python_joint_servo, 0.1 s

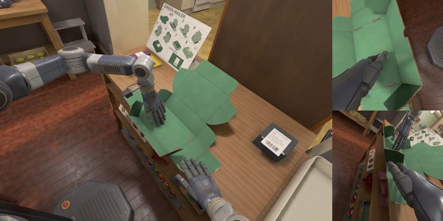R joints 73 50 -64 88 89 -90 -64, 446 -287 886, 5 13 -99, 34 93 14, 29, tips 55 104 75, 27 143 97, 4 154 102, -18 144 97, -40 123 85. L joints 24 77 -78 77 76 -90 -19, 502 103 904, -16 46 -87, -31 82 49, 29, tips 55 -104 74, 26 -142 99, 4 -154 102, -17 -145 98, -40 -123 85. Torso joints 546. Base. Camera 262 -302 1485, 44 46 -77, 78 -62 7
right.servo_j([1.272, 0.878, -1.118, 1.540, 1.551, -1.578, -1.117])
right.gripper.move(0.029)
right.move_thumb(0.055, 0.104, 0.075)
right.move_index(0.027, 0.143, 0.097)
right.move_middle(0.004, 0.154, 0.102)
right.move_ring(-0.018, 0.144, 0.097)
right.move_little(-0.040, 0.123, 0.085)
left.servo_j([0.422, 1.338, -1.364, 1.344, 1.328, -1.577, -0.339])
left.gripper.move(0.029)
left.move_thumb(0.055, -0.104, 0.074)
left.move_index(0.026, -0.142, 0.099)
left.move_middle(0.004, -0.154, 0.102)
left.move_ring(-0.017, -0.145, 0.098)
left.move_little(-0.040, -0.123, 0.085)
torso.move(0.546)
base.move(0.000, 0.000, 0.000)

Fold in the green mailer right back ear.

right.servo_j([1.217, 0.876, -1.090, 1.443, 1.547, -1.527, -1.146])
right.gripper.move(0.030)
right.move_thumb(0.054, 0.104, 0.075)
right.move_middle(0.004, 0.154, 0.101)
right.move_ring(-0.018, 0.145, 0.097)
left.servo_j([0.395, 1.344, -1.383, 1.309, 1.329, -1.603, -0.344])
left.gripper.move(0.014)
left.move_index(0.027, -0.144, 0.096)
left.move_middle(0.006, -0.145, 0.111)
left.move_ring(-0.018, -0.145, 0.097)
